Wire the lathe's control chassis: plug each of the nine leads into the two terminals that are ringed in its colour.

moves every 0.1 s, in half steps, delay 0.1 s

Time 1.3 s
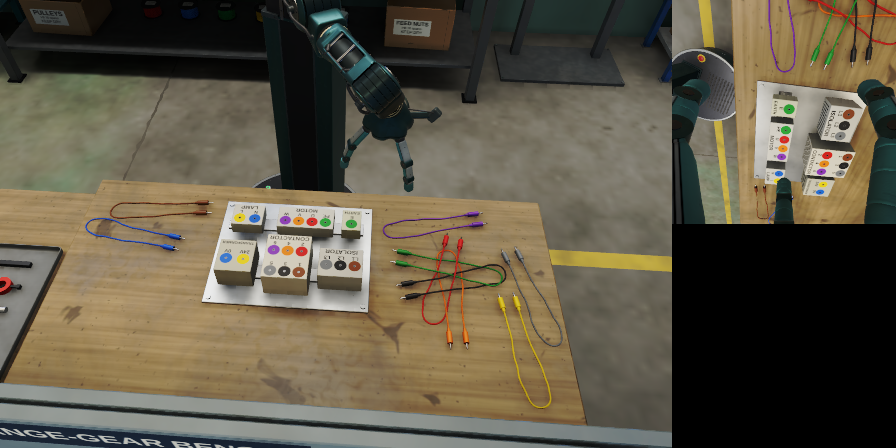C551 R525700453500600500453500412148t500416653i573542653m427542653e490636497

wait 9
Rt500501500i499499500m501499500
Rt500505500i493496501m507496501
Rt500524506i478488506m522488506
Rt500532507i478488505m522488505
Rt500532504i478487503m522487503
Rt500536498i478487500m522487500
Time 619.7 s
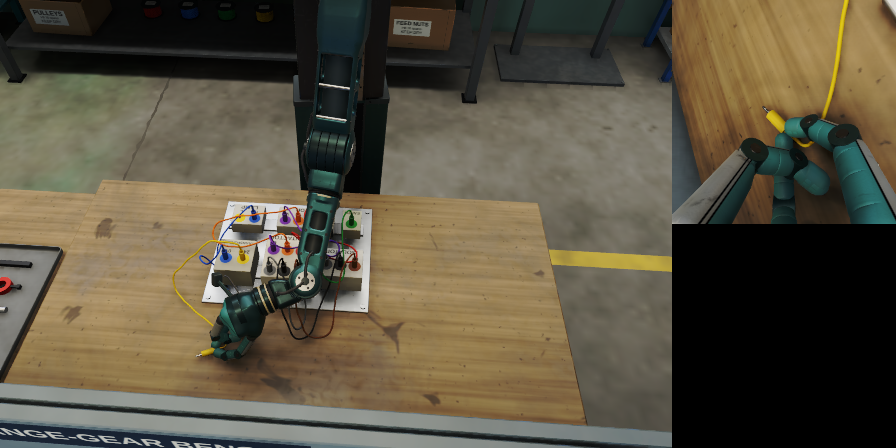C551 R436755374439576477571565527016t500530606i508505650m491505650e497683443

Rt500499498m506497497
Rm506497497
Rm506497497
hold
R500504500
hold
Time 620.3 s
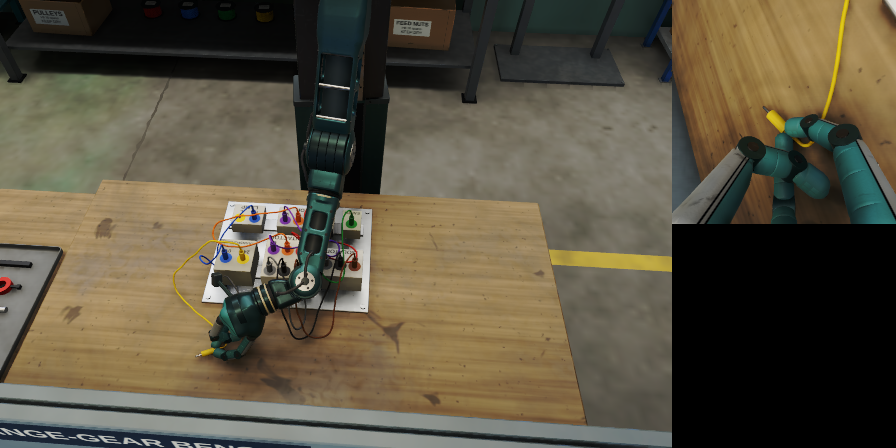C551 R436755374439576477571565527016t500528603i509505650m491505650e497683443

hold
R498508500t500501503
R498510500t500501501
R498512500
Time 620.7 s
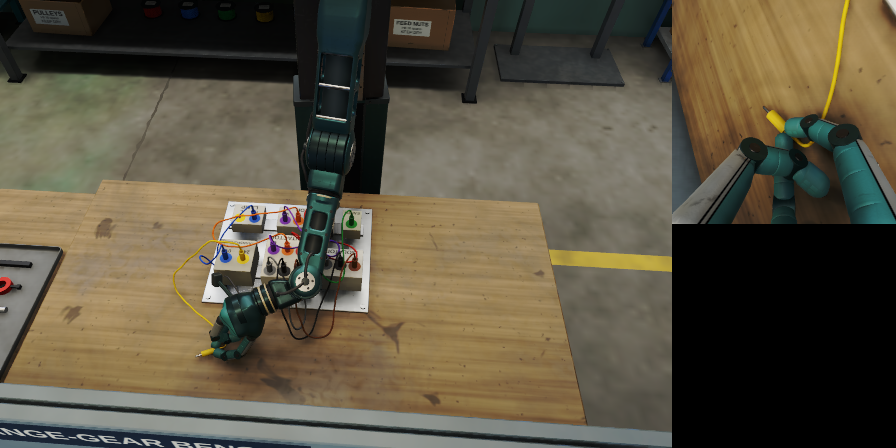C551 R436755374439576477571565527016t500529605i509505650m491505650e497683443

R498508500
R498496500
R500480500t500500501
R500466500
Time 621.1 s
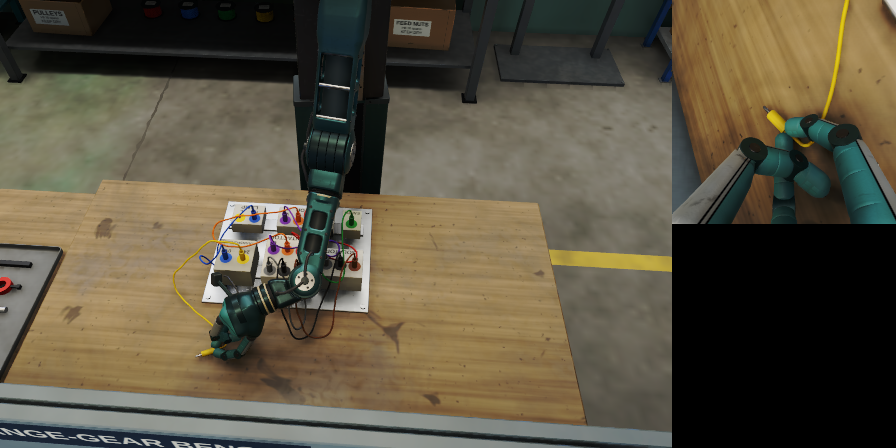C551 R436755374440576477571565527016t500529604i509505650m491505650e497683443

R502462502
R500474502
hold
R500498498500502500500
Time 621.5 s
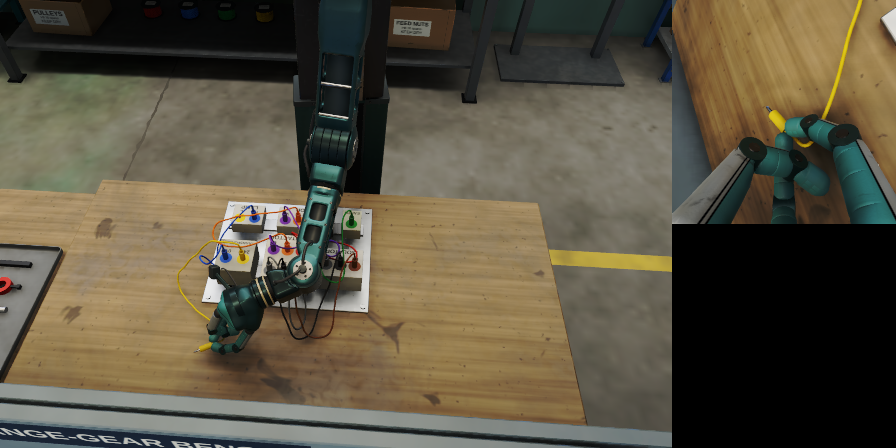C551 R436748374440576477571565527016t500529605i509505650m491505650e498685449

R500502498
hold
hold
R500484502
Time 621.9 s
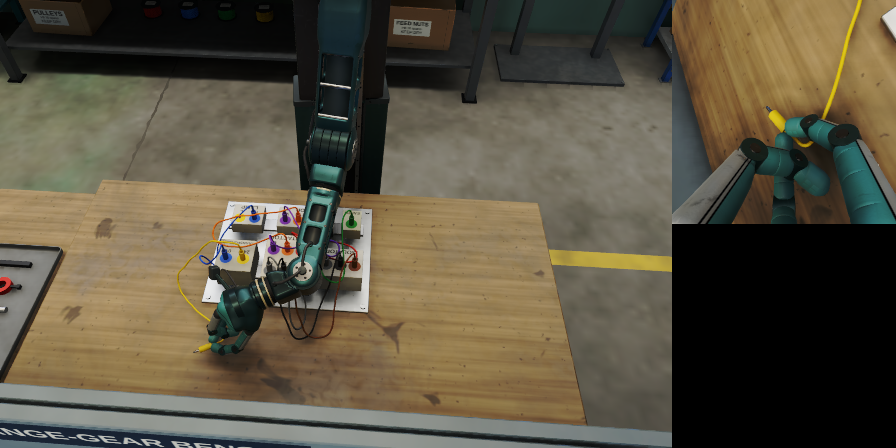C551 R436749374440576478572564527016t500529605i509505650m491505650e498685448

R494468504500502498500
R479448515500516494500
R462432527501532490500
R448422538501548484500
